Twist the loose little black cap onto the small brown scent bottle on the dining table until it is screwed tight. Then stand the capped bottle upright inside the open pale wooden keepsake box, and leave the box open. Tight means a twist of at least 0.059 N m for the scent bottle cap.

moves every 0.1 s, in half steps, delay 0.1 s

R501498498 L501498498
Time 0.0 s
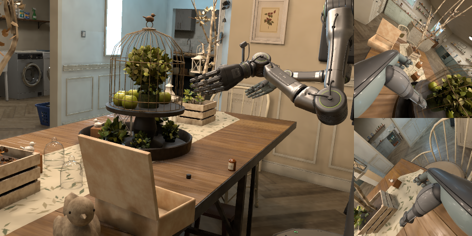C511 R627573905417543465474526593114t518487647i525624648m505625649r485625645l467623622e747532849 L525534645415534540538489592114t518513647i525376648m505376649r485375645l467377622e635546592

hold
Li501500500r500512501l500503501
Li502500500m501500500r500549492l502526508
Li503500500m502500500r502570465l507563495
Lm503500500r503559437l509572462
Lm502500500r503527445l506546446
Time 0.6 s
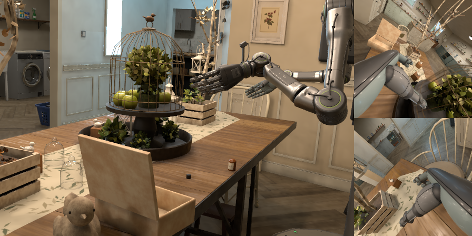C511 R627573905417543465474526593114t518487647i525624648m505625649r485625645l467623622e747532849 L525534645415534540538489592114t518513647i527376649m505376649r485409642l468394628e635546592

Ll501513457
Ll499498481
Lr500500498l500498495
R501496498 L502502496l501500498
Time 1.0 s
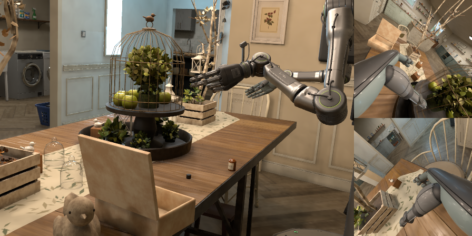C511 R627573905417543465474526593114t518487647i525624648m505625649r485625645l467623622e747532849 L525534645415534540538489592114t518513647i528376648m508376649r488452580l474454574e635546592

L502506496r500500499l501500498
Re503504503 L503510497e499512502
Re506508507 L503516499e497520501
R503496499e509512510 L503522499e496528500
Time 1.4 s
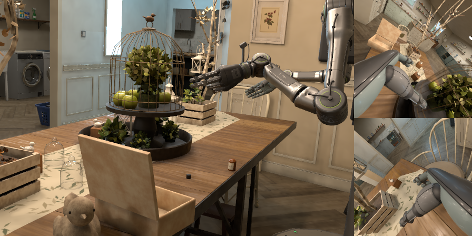C511 R627573905417543465474526593114t518487647i525624648m505625649r485625645l467623622e747532849 L525535645415534540538489592114t518513647i528376648m508376649r488452579l475454571e636546592

Re510514513 L501528498e497532501
Re511516514 L501536498e497538501
Re512518516 L501542498e497544501
Re513518519 L501546498e497548501
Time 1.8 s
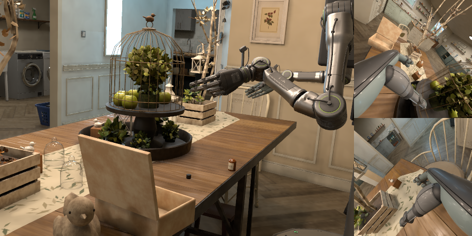C511 R627573905417543465474526593114t518487647i525624648m505625649r485625645l467623622e749534851 L525539645415534540538489592114t518513647i528376648m508376649r488452579l475453571e635551592

Re513520519 L501550498e497552501
Re514520522 L501552498e497554501
Re514520522 L501556498e499558502
Re514518522 L502556496e499558502
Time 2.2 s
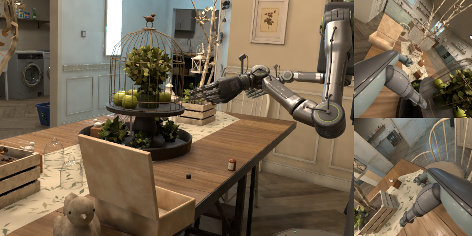C511 R627573905417543465474526593114t518487647i525624648m505625649r485625645l467623622e751537854 L525547645415534540538489592114t518513647i528376648m508376649r488452579l475453571e635559592

Re512516523 L502558496e501558503
Re512516523 L502558496e503558503
Re510514522 L501558498e503558503
Re510514522 L503556499e501558503
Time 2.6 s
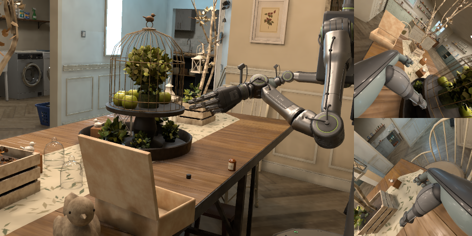C511 R628573905417544465474526593114t518487647i525624648m505625649r485625645l467623622e754539857 L525557645415534540538489592114t518513647i528376648m508376649r488452579l475453571e636568592

Re510514522 L503554499e497556501
Re510512522 L501550498e495556498
Re509510519 L501546498e495550498
R500498496e506510516 L501540498e494544499
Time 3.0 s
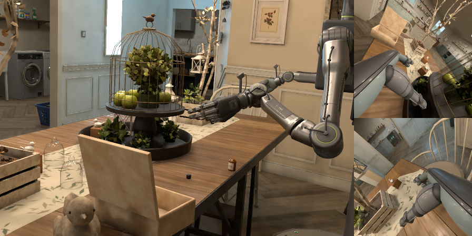C511 R628573905417543465474526593114t518487647i525624648m505625649r485625645l467623622e756541861 L525566645415534540538489592114t518513647i528376648m508376649r488452579l475453571e636577592

Re505508513 L501536498e497538501
Re504508511 L501530498e499532502
R501498498e503506508 L501524498e499526502
L501518498e499520502
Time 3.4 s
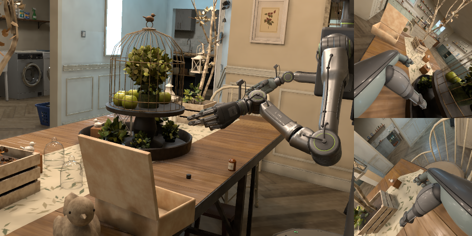C511 R627573905417543465474526593114t518487647i525624648m505625649r485625645l467623622e757542863 L525572645415534540538489592114t518513647i528376648m508376649r488452579l475453571e635584592

hold
hold
hold
hold
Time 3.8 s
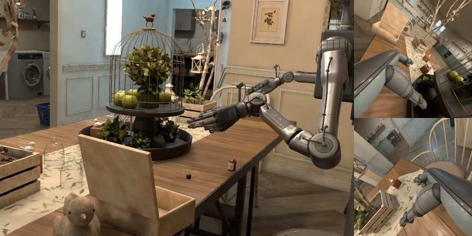C511 R627573905417543465474526593114t518487647i525624648m505625649r485625645l467623622e757542864 L525574645415534540538489592114t518513647i528376648m508376649r488452579l475453571e635586592

L513516482491506490500t500498501i500505501m500502500
L523530464480510476500t500494501i500508501m500506500
L515536446468508459500t500491501i500510500m500509500
L498534436458500446500t500489501i500510500m500511500
L468530438453494438500t500491500i500510500m500511500
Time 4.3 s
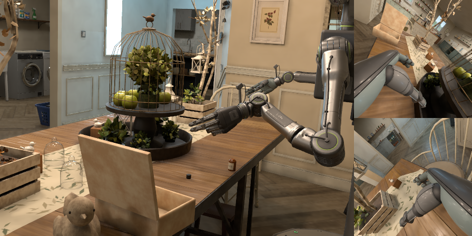C511 R627573905417543465474526593114t518487647i525624648m505625649r485625645l467623622e757542864 L527578641420545539541493591108t518508648i528385650m508381649r488452579l475453571e635580585

L447528442450492434500i500510500m500511500
L443538442450498430500i500511500m500510500
L450550434453506429500t500499498i500511500m500510500
R503498497 L468566418458516427500t500495500i500511500m500511500
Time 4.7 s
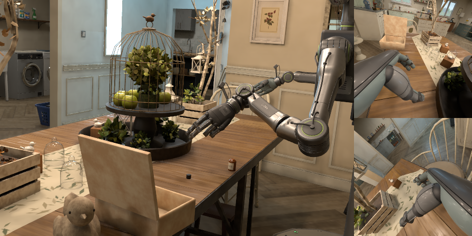C511 R627573905417543465474526593114t518487647i525624648m505625649r485625645l467623622e757542864 L521585631440577521538504593084t518498648i528398649m508395649r488452579l475453571e617571583

L486574404464524429500t500491500i500511500m500511500
L500574397470526434500t500489500i500511500m500511500
L510568399478526442500t500489500i500511500m500511500
R501498498 L515554412485522454500t500489500i500505500m500510500
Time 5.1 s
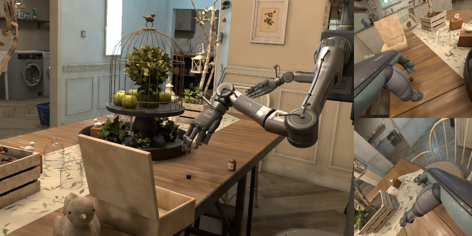C511 R627573905417543465474526593114t518487647i525624648m505625649r485625645l467623622e757542864 L519598616477597506550506587062t518490648i528412649m508409649r488452579l475453571e609563581

L516538430490516467500t500489500i500504500m500505500
L511522455496510481500t500489500m500503500
Lt500489500i500501500
Lt500494499i500504499m500505499r500500499l500500499
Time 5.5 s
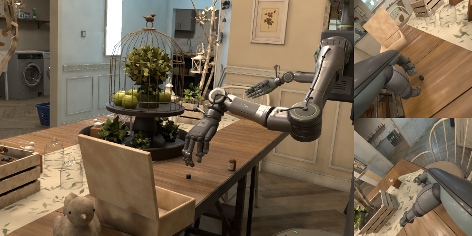C511 R627573905417543465474526593114t518487647i525624648m505625649r485625645l467623622e757542864 L522606604499600501559500581041t518477648i528419649m508418649r488452579l475453571e610557576

Lt499500500i500500499m500501500r500501500l501500500
R503498499 Lt500499500i500499500r500500501
Lt500495500i500501500m500501500r500500499
Lt501486497i499506499m500506498r500500497l500500497
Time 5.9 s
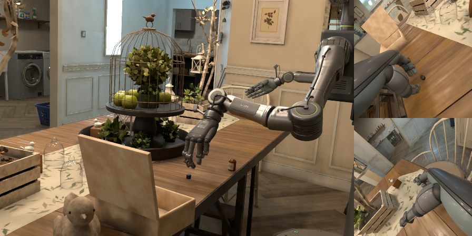C511 R627573905417543465474526593114t518487647i525624648m505625649r485625645l467623622e757542864 L522606603500600500560499580034t518472648i528420649m508420649r488453579l475453571e610557575

Lt500499500i500499500m500499500r500499500l499500500
L503498499r500500501l500500501
hold
hold
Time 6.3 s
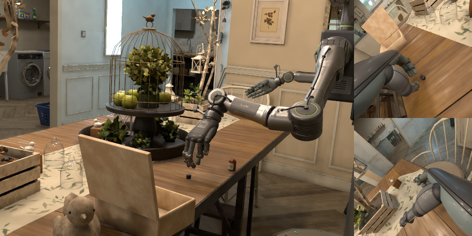C511 R627573905417543465474526593114t518487647i525624648m505625649r485625645l467623622e757542864 L522606603500600500560499580028t518467647i528420649m508421649r488452578l474454571e610557575

hold
L489510500
L478522501
L472536503
L475542502
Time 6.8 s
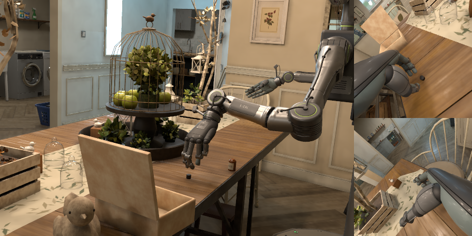C511 R628573905417543465474526593114t518487647i525624648m505625649r485625645l467623622e758542864 L521607603500600501560499580032t518469648i528419649m508419649r488452579l475453571e609558577

L484540502
L492534499499500502500
L498530499
L501524498
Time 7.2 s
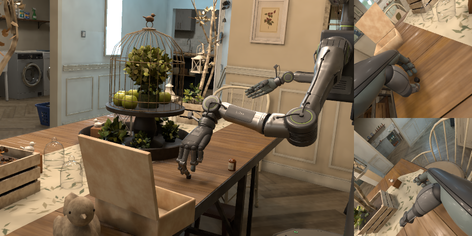C511 R627573905417543465474526593114t518487647i525624648m505625649r485625645l467623622e758542864 L517614603501600501560499580032t518469648i528419649m508419649r488452579l475453571e609564581

hold
L501508498
hold
hold
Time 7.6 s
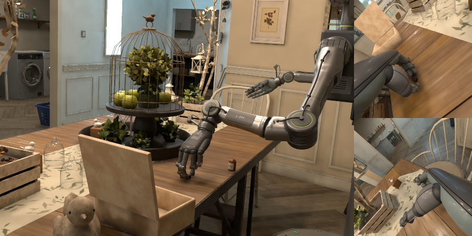C511 R627573905417543465474526593114t518487647i525624648m505625649r485625645l467623622e758542864 L517617603500600500560500580032t518469648i528419649m508419649r488452579l475453571e609566583

hold
L503502499
L503504499
hold
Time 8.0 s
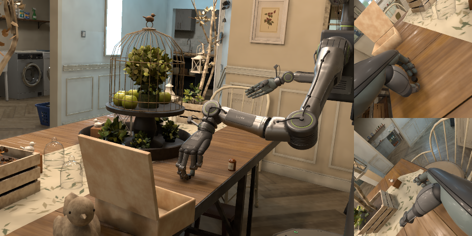C511 R627573905417543465474526593114t518487647i525624648m505625649r485625645l467623622e758542864 L517617603500600500560500580032t518469648i528419649m508419649r488452579l475453571e610566583

hold
L501500498t500499500i500501500m500501500
L500498496t500495500i500504500m500505500
hold
Li500504500m500505500
Lt500496500i500504500m500505500
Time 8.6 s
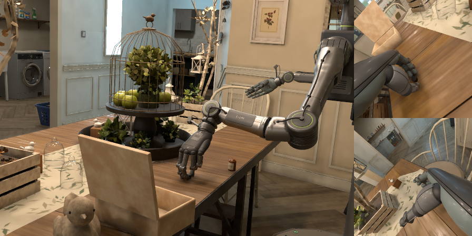C511 R627573905417543465474526593114t518487647i525624648m505625649r485625645l467623622e758542864 L517617603500600500560500580025t518465648i528422649m508423649r488452579l475453571e610566583

Li500504500m500505500
Lt500497500i500504500m500505500
Lt500496500i500504500m500505500
Li500504500m500505500
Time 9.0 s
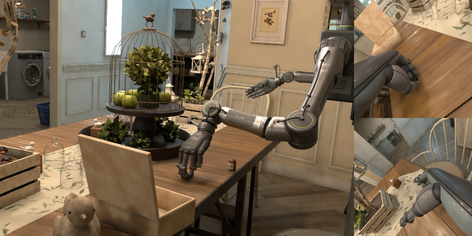C511 R627573905417543465474526593114t518487647i525624648m505625649r485625645l467623622e758542864 L517617603500600500560500580016t518462648i528427649m508429649r488452579l475453571e610566583

Lt500501500i500505500m500501500
Li500505500m500499499
Li500505500
Li500505500
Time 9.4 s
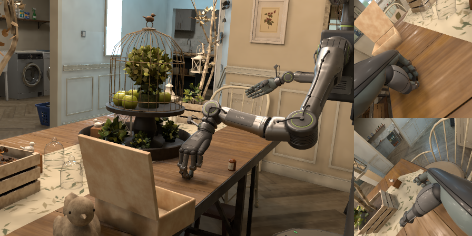C511 R627573905417543465474526593114t518487647i525624648m505625649r485625645l467623622e758542864 L517617603500600500560500580013t518462648i528432649m508431649r488452579l475453571e610566583

Lt500496500i500501500m500501500
L502496501t500491498i499502499m500504499r500499498l500500498
L502478501500502500500t501488497i499503498m500505498r500500496l501500497
L503454499500506500500i499505498
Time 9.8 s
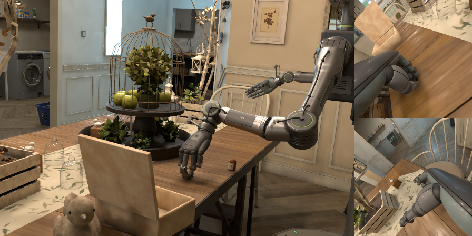C511 R627573905417543465474526593114t518487647i525624648m505625649r485625645l467623622e758542864 L517617603500600500560500580012t518462648i528435650m508430649r488452578l475453571e610566583

L506416501500516500500t501489497i499506498m499506498r500500497l501499497
L515386506500524500500t501487495i498507497m499507497r500500497l501499497
L535374520500532500500t501486495r500500497
L561382536500538500500t501484495i498507497m500508497r500500497l500500497
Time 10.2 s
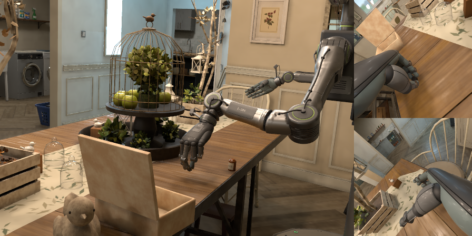C511 R627573905417543465474526593114t518487647i525624648m505625649r485625645l467623622e758542864 L518607603500600500565500576008t518459648i528435649m507431649r488452574l475453567e609558577

L591412551501544498500t502482494i498508497m500509496r500499497l500500497
L611444565501548498500t502481494i498509497r500499497
L625474573502550496500r500499497l500499497
L630496577502550496500
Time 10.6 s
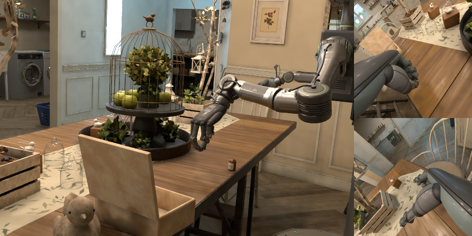C511 R627573905417543465474526593114t518487647i525624648m505625649r485625645l467623622e758542864 L529591610499600499580501560008t518459647i528435649m508431649r489452570l475452563e612538564

L630512577503548497500r499499498
L626526576503544499500m499510495r499498499l500499499
L614538568503536499500
L599548557503528499500
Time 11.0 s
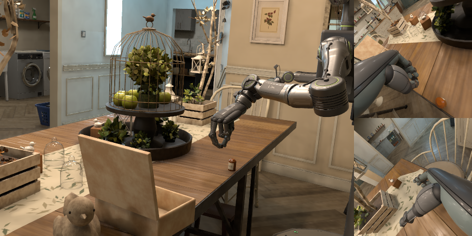C511 R627573905417543465474526593114t518487647i525624648m505625649r485625645l467623622e757542864 L549592622499600499593501537008t518458647i528435649m507431649r488450567l474451561e621535559

L568550539501520498500
L540546522501514498500
L517530510t500488496i499506497m500506497r500499499
L507516503
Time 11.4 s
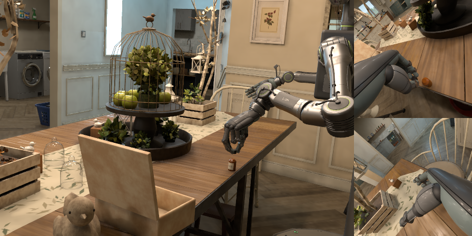C511 R628573905417543465474526593114t518487647i525624648m505625649r485625645l467623622e757542864 L562599630500600500597500524008t518458647i528435649m507431648r488450567l474451561e633551562

hold
Lm500507497
hold
hold
L499502508
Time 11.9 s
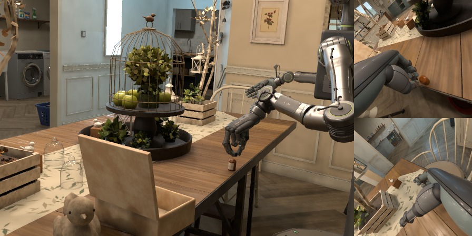C511 R627573905417543465474526593114t518487647i525624648m505625649r485625645l467623622e757542864 L563602630500600500597500523008t518459647i528435648m507431648r488449567l474451561e635553563

L496506518
L495510522
L495512522
L497514512
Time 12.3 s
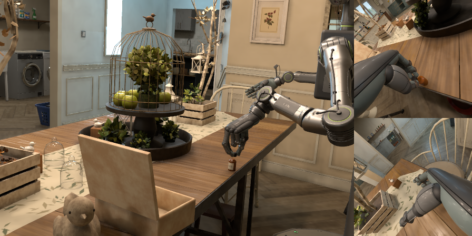C511 R627573905417543465474526593114t518487647i525624648m505625649r485625645l467623622e757542864 L562602632500600500597500523008t518459647i528435648m507431648r488449567l474451561e635558566

L499514506
L500512500
L500512500
hold
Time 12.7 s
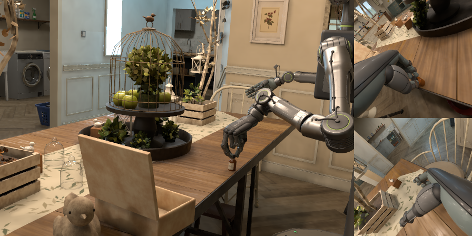C511 R627573905417543465474526593114t518487647i525624648m505625649r485625645l467623622e757542864 L562605634500600500597500523008t518459647i528435648m507431648r488449567l474451561e637564570

Lt501487496
Lt501485495i498507498m500508497
Lt501483494i498508497m500509496
Lt501481494
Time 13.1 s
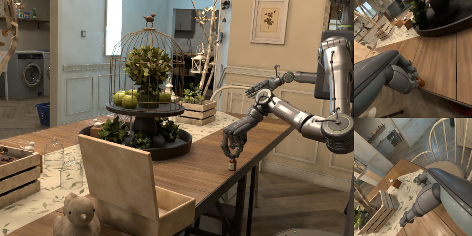C511 R628573905417543465474526593114t518487647i525624648m505625649r485625645l467623622e757542864 L562605634500600500597500523008t518459647i528435648m508432648r488449567l474451561e637565570

hold
L502504496500502500500m499509496
L502504496500518500500
L502506496500538500500
L502506495502560501500
L502506495503578499500
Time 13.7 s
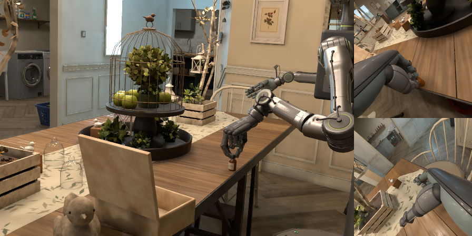C511 R628573905417543465474526593114t518487647i525624648m505625649r485625645l467623622e757542864 L562605634500600499599500515008t518459647i528435648m507432648r488449567l474451561e637562568

L501506494503588499500
L501506494503594499500
L501506494502588501500
L501506494502580501500
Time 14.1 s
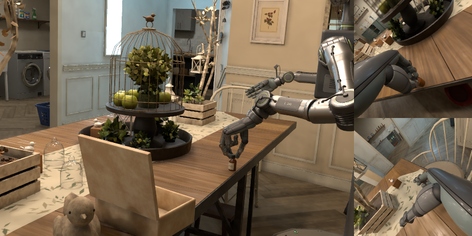C511 R628573905417543465474526593114t518487647i525624648m505625649r485625645l467623622e757542864 L562605634501600499596499470007t518459647i528435648m507432648r488449567l474451561e636540557

L499506493502572501500
L499506493502566501500
L497506492502560501500
L497506492502558501500
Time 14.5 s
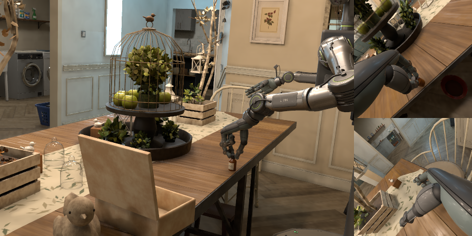C511 R628573905417543465474526593114t518487647i525624648m505625649r485625645l467623622e757542864 L562605634500600499575499434007t518459647i528435648m507432648r488449567l474451561e632527553

L497506492503558499500
L498506495503560499500
L498506495503560499500
L498508495500566500500
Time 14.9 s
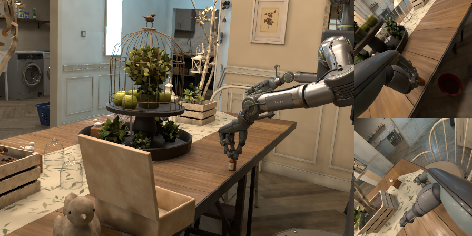C511 R628573905417543465474526593114t518487647i525624648m505625649r485625645l467623622e757542864 L562605634500600499550499413007t518459647i528435648m507432648r488449567l474451561e628524554

L498508495500574500500
L497506497502582501500
L497506497503590499500
L497508497503596499500
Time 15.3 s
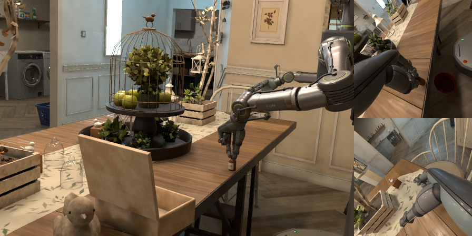C511 R628573905417543465474526593114t518487647i525624648m505625649r485625645l467623622e757542864 L562605634500600499519499402007t519459647i528435648m507432648r488449567l474451561e624530556

L499508497501600498500
L499508497500600500500
L499508497498600499500
L497508497498598499500
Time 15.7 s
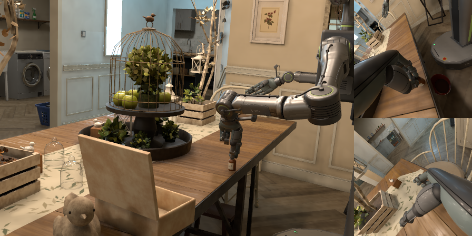C511 R628573905417543465474526593114t518487647i525624648m505625649r485625645l467623622e757542864 L562606634499600501462500408007t519458647i528435648m507432648r488449567l474451561e616543564

L496508498498588499500
L496506498498572499500
L496498498498546499500
L499490497498518499500t499482493
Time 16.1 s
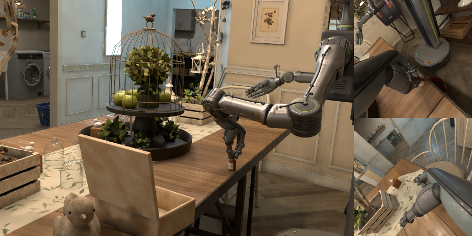C511 R628573905417543465474526593114t518487647i525624648m505625649r485625645l467623622e757542864 L561606634499600501423500437007t519458647i528435648m507432648r488449567l474451561e607555576

L501490498498480499500
L502490496498448499500t499485495i499506498m500508497
L503492497498420499500t499489496i499505498m500507497
R503498499 L505496498500402500500t500487496i499506498m500508496
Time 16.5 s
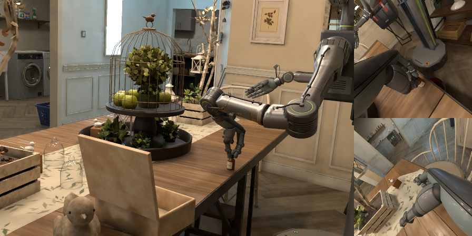C511 R627573905417543465474526593114t518487647i525624648m505625649r485625645l467623622e758542864 L561605634500600500424500435008t518458647i528435648m507431648r488449567l474451561e607554575

L503498497502394501500t500484495i498507498m499510496
L503498497504390502500t501482494i498508497m499510495
L503496499504392502500
L503496499504402502500
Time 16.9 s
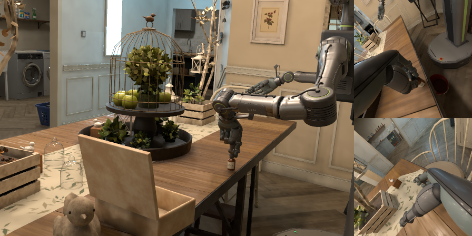C511 R627573905417543465474526593114t518487647i525624648m505625649r485625645l467623622e758542864 L561605633500600499469499405008t518459647i528435649m507431648r488449567l474451561e616540563

L504496502504414502500
L504498502504424502500
L504498500502428501500
L504498500502434501500
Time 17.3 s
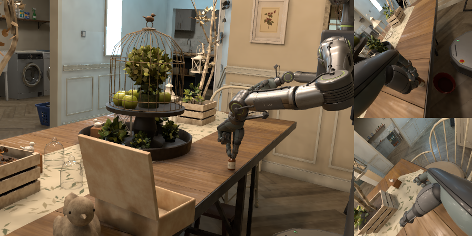C511 R627573905417543465474526593114t518487647i525624648m505625649r485625645l467623622e757542864 L561605633501600499519499402007t518459647i528435648m507431648r488449567l474451561e624527556

L504496502501438503500
L504496502501442503500
L504496502501444503500
L504498502502444501500
